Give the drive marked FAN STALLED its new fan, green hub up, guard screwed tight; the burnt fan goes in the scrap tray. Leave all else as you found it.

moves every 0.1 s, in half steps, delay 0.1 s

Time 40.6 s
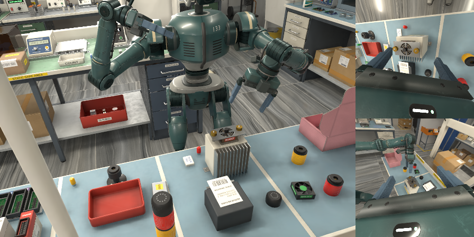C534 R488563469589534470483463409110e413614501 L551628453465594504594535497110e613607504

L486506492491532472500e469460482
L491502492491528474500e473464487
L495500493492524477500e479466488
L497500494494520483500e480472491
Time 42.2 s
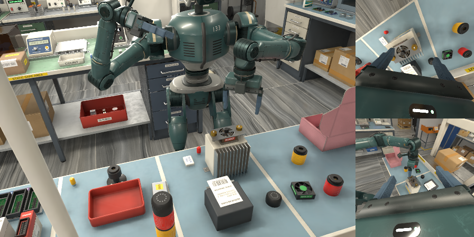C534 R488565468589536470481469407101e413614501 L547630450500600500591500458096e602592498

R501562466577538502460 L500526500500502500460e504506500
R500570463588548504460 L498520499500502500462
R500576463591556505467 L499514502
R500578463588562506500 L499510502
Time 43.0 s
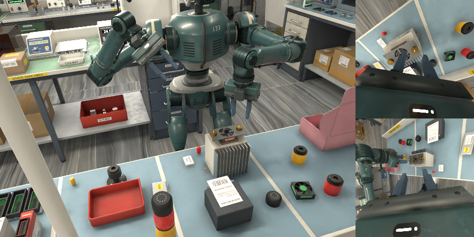C534 R489594453564574478424556468041e414608498 L547636450500600500590500457040e603594498

R500572463566586514500
R498572462558590515500e525482480
R497570464552594518500e524480482
R497570464546594519500e528472479
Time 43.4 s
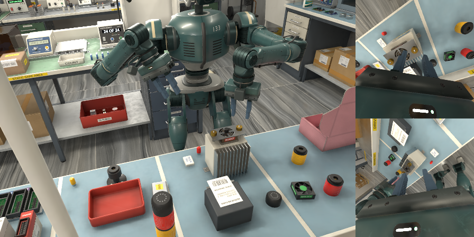C534 R488609445543589485424545546041e420605494 L547636450500600500590500457040e603593498

R498570462541596521500e536478477
R498570462535600524500e544480474
R498566467529598526500e549482475
R497560469521592523500e549492477
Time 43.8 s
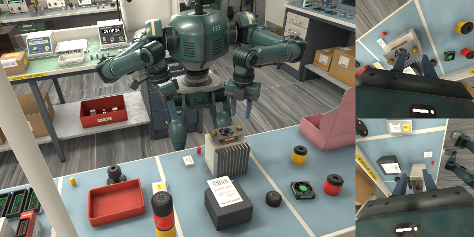C534 R488625437519598492473513595041e428601489 L547636450500600500590500457040e603594498

R497548473514574520500e545496482
R498534483510552515500e534502489
R499518490504530509500
hold
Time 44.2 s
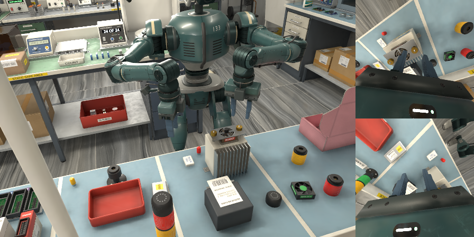C534 R487635431502600500527500596041e437599485 L547636450500600500590500457040e603593498

R500502500
hold
R500500500500500500500
L499512497500508500491
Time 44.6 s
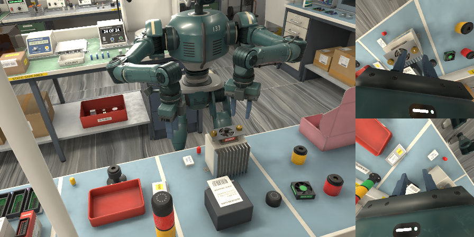C534 R487636431500600500532500595041e438600484 L547636450500600500590500457040e603594498

L499530497500524500500
L497548496500532500500
L498554495500532500500
L499548497500526500500
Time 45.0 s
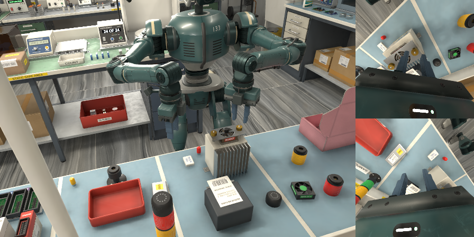C534 R487636430500600500532500595041e438600484 L547642450500600500583500444031e603596498

L499532497
L500516500
hold
L500500500
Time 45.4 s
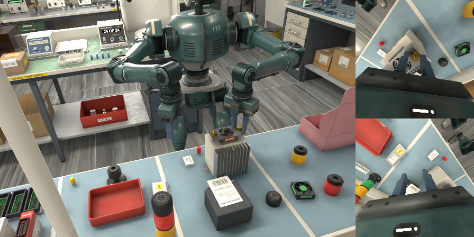C534 R487636430500600500532500595041e438600484 L546649449500600500576500435031e603600498

hold
L500500500500500500469
L500500500
hold
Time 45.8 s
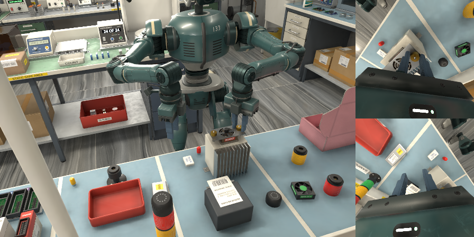C534 R487636430500600500532500595041e438600484 L546649449500600500576500435022e603600498

hold
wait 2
L500500500500450500500
L500500500500400500500
L500500500500380500500
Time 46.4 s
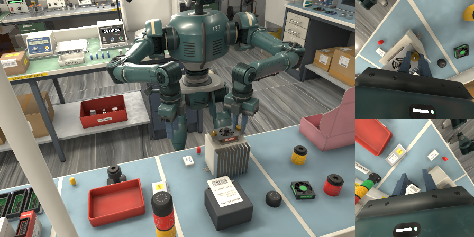C534 R487636430500600500532500595041e438600484 L546649449500600500584500446021e603600498

L500500500499378502500
L500500500499378502500
L500500500499378502500
L500498500499378502500
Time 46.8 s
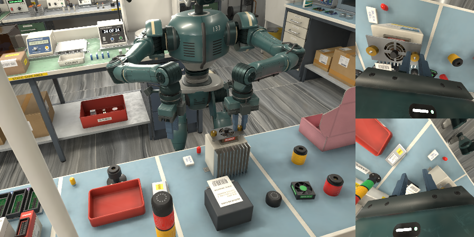C534 R487636430500600500532500595041e438600484 L546649449500600500595500531021e603601498

L500498500499380502500
L500498500500380500500
L500498500500378500500
L500498500500378500500
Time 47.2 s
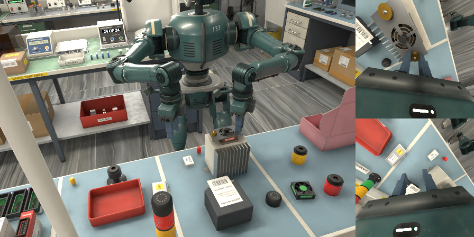C534 R487636430500600500532500595041e438600484 L547649449500600500535500594021e603602498

L500498500498378499500
L500498500498378499500
L500498500498378499500
L500498500498380499500
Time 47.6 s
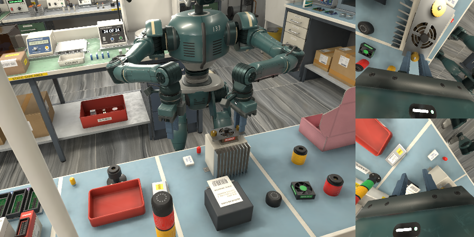C534 R487636430500600500532500595041e438600484 L546649449500600501448500585021e602603498

L500498500498380499500
L500498500498378499500
L500498500498378499500
L500498500498378499500
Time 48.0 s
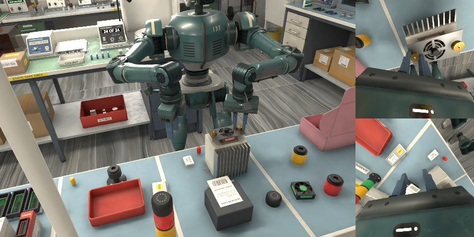C534 R487636430500600500532500595041e438600484 L546649449500600501401500513021e602604498

L500498500498378499500
L500498500498380499500
L500498500500378500500
L500498500500378500500
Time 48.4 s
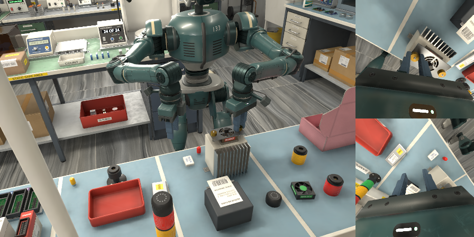C534 R487636430500600500532500595041e438600484 L546649449500600500428500430021e602606499

L500498500500378500500
L500498500500378500500
L500498500500388500510
L500498500500428500507
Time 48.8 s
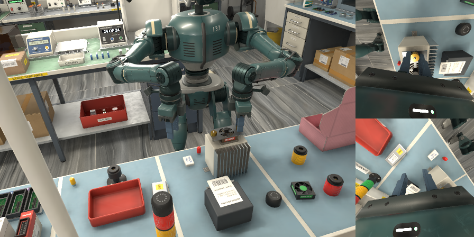C534 R487636430500600500532500595041e438600484 L546649449500600500510500401021e601608499

hold
L500502500500496500500
hold
hold
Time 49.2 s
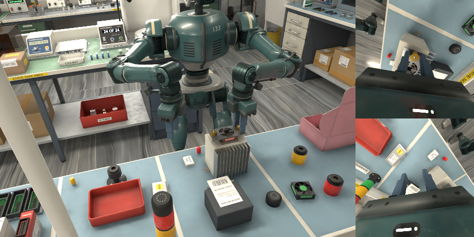C534 R487636430500600500532500595041e438600484 L546649449500600500541500409028e601609499

hold
L500500500500550500500
L500500500500600500500
L500498500500618500500
L500500500500620500500
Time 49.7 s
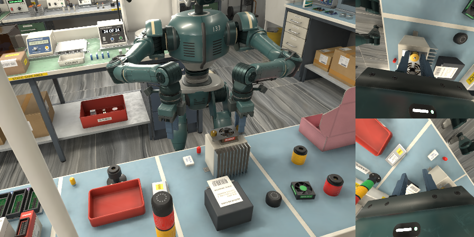C534 R487636430500600500532500595041e438600484 L546649449500600500506500400028e601608499

L500500500500622500500
L500500500500620500500
L500500500500620500500
L500500500500620500500
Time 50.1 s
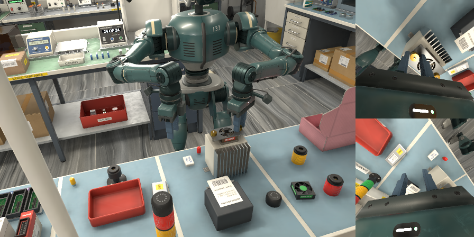C534 R487636430500600500532500595041e438600484 L546649449500600500427500432028e602605498

L500500500500622500500
L500500500500620500500
L500500500500620500500
L500500500500620500500
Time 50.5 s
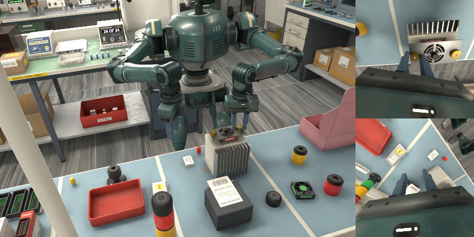C534 R487636430500600500532500595041e438600484 L546649449500600500401500515028e602604498

L500500500500620500500
L500500500500622500500
L500500500500622500500
L500498500500620500500
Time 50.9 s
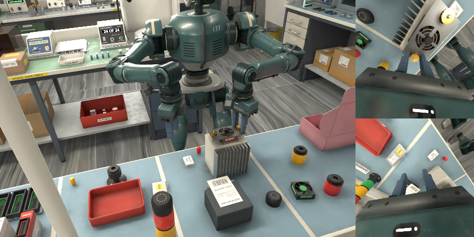C534 R487636430500600500532500595041e438600484 L546649449500600500449500586028e603602498

L500498500500620500500
L500500500501620498500
L500502500501620498500
L500500500500620500500
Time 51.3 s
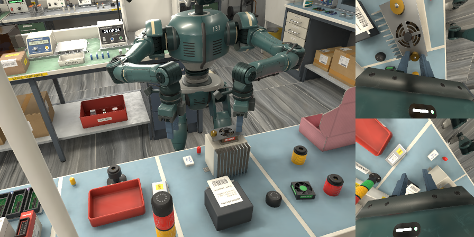C534 R487636430500600500532500595041e438600484 L546649449500600500535500594028e603600498

L500500500500622500500
L500500500500622500500
L499500502502620501500
L500500500503620499500
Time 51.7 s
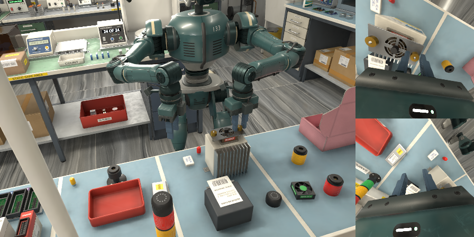C534 R487636430500600500532500595041e438600484 L546649449500600500595500531028e603599498

L500500500501620498500
L500500500500612500472
L500500500500572500500
hold
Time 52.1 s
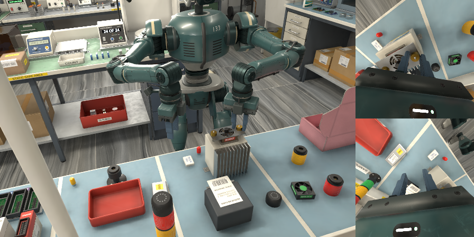C534 R487636430500600500532500595041e438600484 L546649449500600500585500448023e603599498

L500500500500504500500
hold
hold
L500500500500450500500
L500500500500400500500
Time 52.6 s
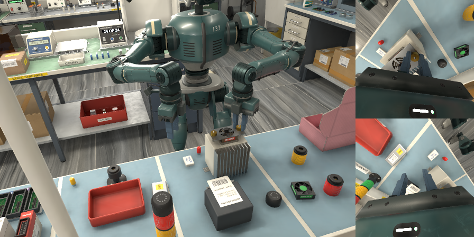C534 R487636430500600500532500595041e438600484 L547649449500600500578500438020e603599498

L500500500500382500500
L500500500498380499500
L500500500498378499500
L500500500500380500500
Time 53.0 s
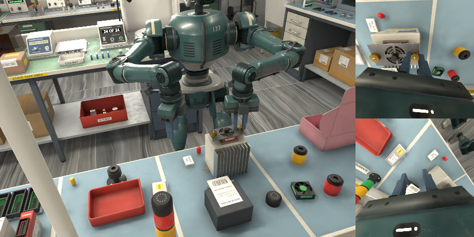C534 R487636430500600500532500595041e438600484 L546649449500600500599500513020e603599498

L500500500500380500500e499514502
L500500500498378499500
L500500500498378499500
L500500500500378500500
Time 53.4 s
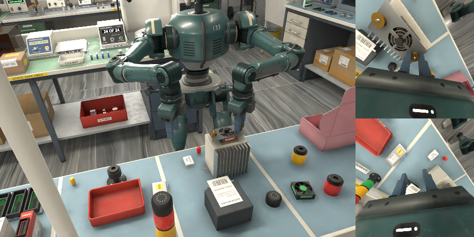C534 R487636430500600500532500595041e438599484 L546649449500600500552500585020e603601498

L500498500499380502500
L500498500497380501500
L500498500498380499500
L500498500500380500500
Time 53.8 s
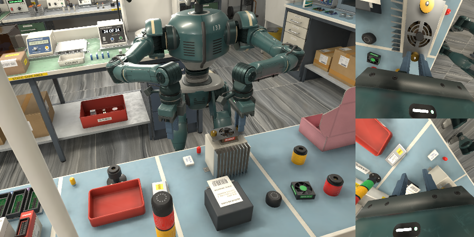C534 R487636430500600500532500595041e438599484 L546649449500600500466500594020e603602498

L500498500500378500500
L500498500498378499500
L500498500498378499500
L500498500500380500500
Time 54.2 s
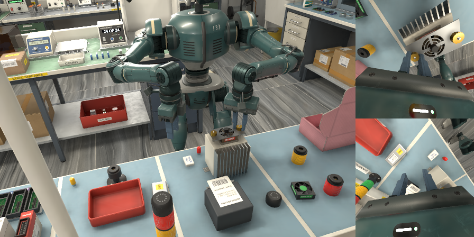C534 R487636430500600500532500595041e438599484 L546649449500600500405500532020e602604498

L500498500500380500500
L500498500498380499500
L500498500498378499500
L500498500500378500500
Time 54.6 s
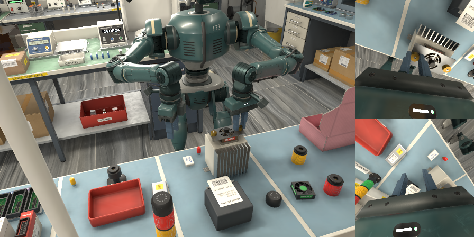C534 R487636430500600500532500595041e438599484 L546649449500600500415500447020e602605499

L500498500500378500500
L500498500500380500500
L500498500500380500500
L500498500498388499510
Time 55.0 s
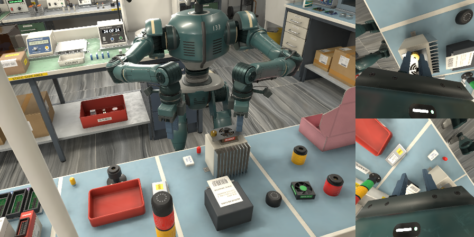C534 R487636430500600500532500595041e438599484 L547649449500600500489500401020e601607499

L500498500498428499508
L499500502500474500500
hold
hold
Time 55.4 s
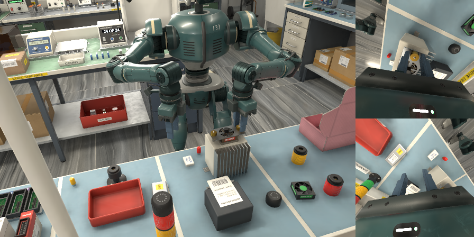C534 R487636430500600500532500595041e438599484 L547648449500600500541500409028e601609499

L500500500500500500500
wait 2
L500500500500550500500
L500500500500600500500
L500500500500618500500
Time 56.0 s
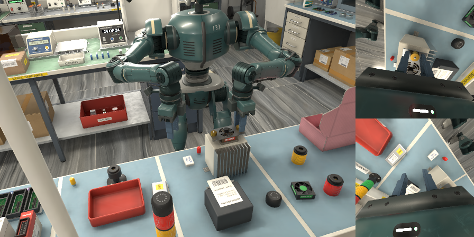C534 R487636430500600500532500595041e438599484 L546648449500600500518500402028e601608499

L500500500500620500500
L500500500500622500500
L501500498500620500500
L501500498501620498500
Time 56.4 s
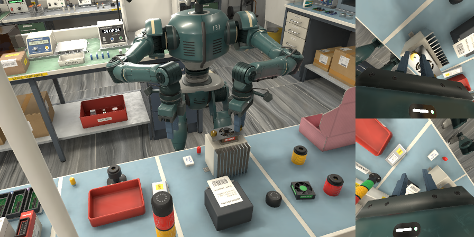C534 R487636430500600500532500595041e438599484 L546648449500600500435500424028e602606499

L500500500501620498500
L498500499500620500500
L500502500500620500500
L500500500500620500500
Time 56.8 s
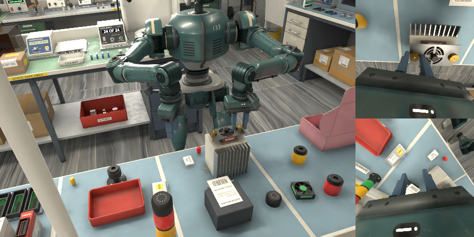C534 R487636430500600500532500595041e438599484 L546649449500600500400500503028e602604498

L500500500500620500500
L500500500502620501500
L500500500502620501500
L500500500500622500500
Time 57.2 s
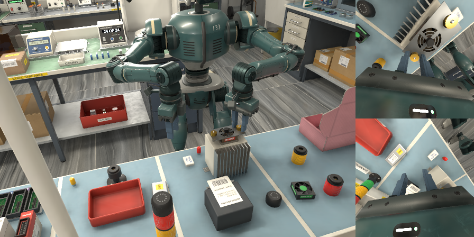C534 R487636430500600500532500595041e438599484 L546649449500600500439500579028e603602498

L500500500500622500500
L500500500500620500500e502504501
L500500500500620500500
L500500500500620500500
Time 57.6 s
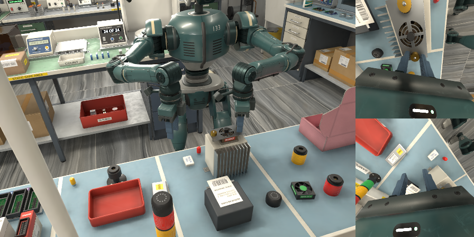C534 R487636430500600500532500595041e438600484 L546649449500600500524500597028e603601498

L500498500500620500500
L500502500501622498500
L500502500501620498500
L500500500500620500500
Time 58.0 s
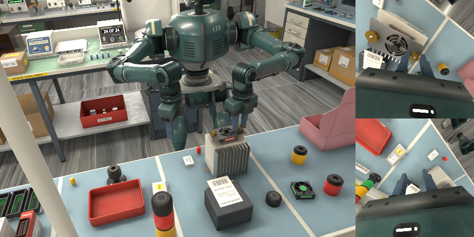C534 R487636430500600500532500595041e438600484 L546649449500600500591500542028e603600498

L500498500500622500500
L500500500500620500500
L500502500500612500472
L500502500500572500500
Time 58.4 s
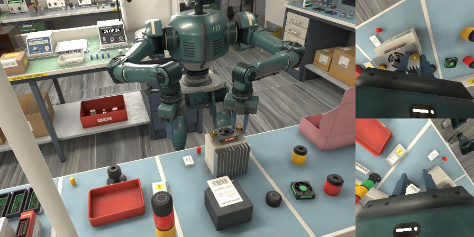C534 R487636430500600500532500595041e438600484 L546649449500600500590500456028e603599498

L500500500
L500500500500504500500
hold
hold
L500500500500450500500
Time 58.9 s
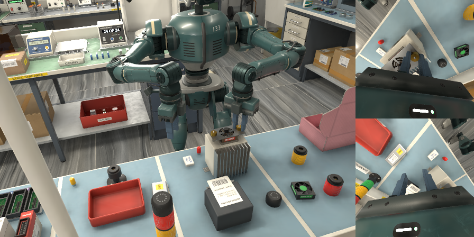C534 R487636430500600500532500595041e438600484 L546649449500600500578500438021e603599498

L500500500500400500500
L500498500500382500500
L500498500500380500500
L500498500500378500500
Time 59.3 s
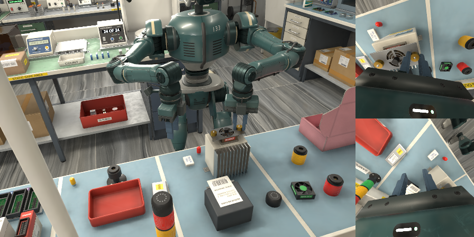C534 R487636430500600500532500595041e438600484 L546649449500600500600500491021e603599498

L500498500500380500500
L500498500500380500500
L500498500500378500500
L498498499500380500500
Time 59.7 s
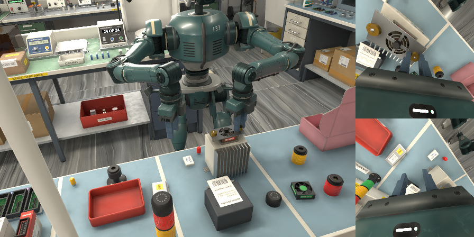C534 R487636430500600500532500595041e438600484 L547649449500600500570500572021e603600498

L498498499500380500500
L498498499498380499500
L498498499498378499500
L498498499497378501500
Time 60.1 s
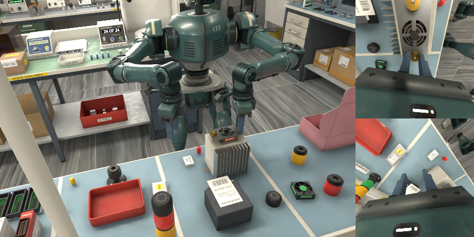C534 R487636430500600500532500595041e438600484 L547649449500600501488499599021e603601498

L498498499497380501500
L498498499497380501500
L498498499498380499500e497512501
L498498499498378499500
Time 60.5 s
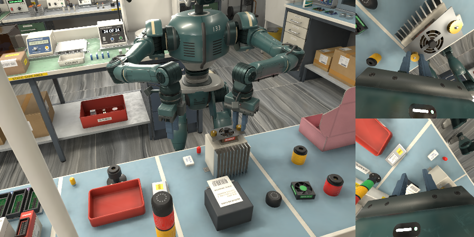C534 R487636430500600500532500595041e438600484 L547649449500600500415500553021e603602498

L499498497498380499500
L499498497498380499500
L499498497498380499500
L499498497498378499500
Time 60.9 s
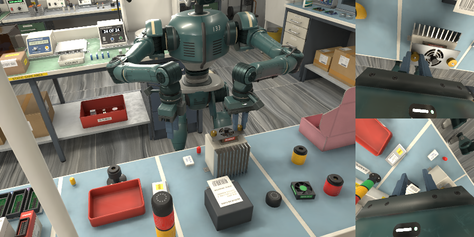C534 R487636430500600500532500595041e438600484 L546649449500600501405500467021e602605498

L501498498498380499500
L501498498498378499500
L501498498498378499500
L501498498498380499500
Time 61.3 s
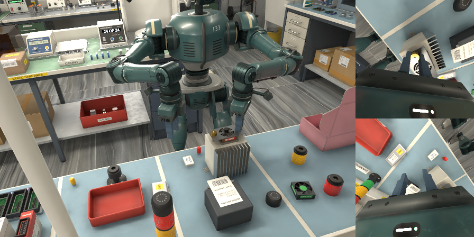C534 R487636430500600500532500595041e438600484 L546649449500600500467500406021e602607498

L500498500498388499510
L500498500498428499507
hold
L500500500500496500500
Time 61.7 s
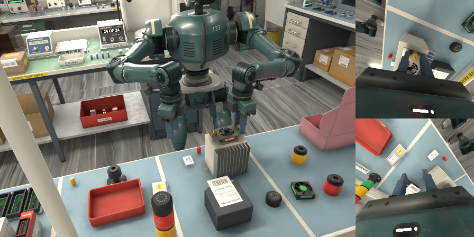C534 R487636430500600500532500595041e438600484 L546648449500600500540500408028e601608499

hold
hold
L500500500500550500500
L500500500500600500500
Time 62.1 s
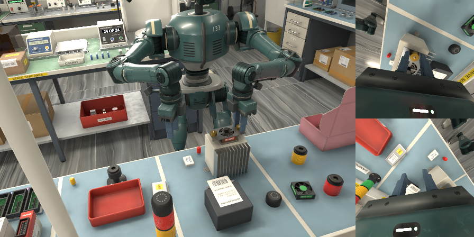C534 R487636430500600500532500595041e438600484 L546648449500600500538500408028e601608499

L500500500500620500500
L500502500500620500500
L500500500500622500500
L500500500501622498500
